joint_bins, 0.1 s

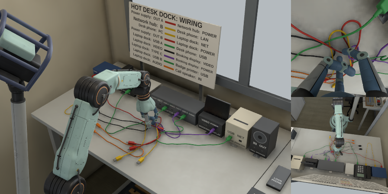R joints -9 16 88 -11 62 97, 524 46 25, 2 -13 -99, 12 -98 14, 24, tips 0 29 102, 13 8 146, -14 8 146. Torso joints 41. Base. Camera -495 -911 1179, 59 56 -58, 65 -75 -7

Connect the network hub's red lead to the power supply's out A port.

128 129 127 128 128 128 43 128 128 128 128 128 128 128 128 128 128 128 128 128
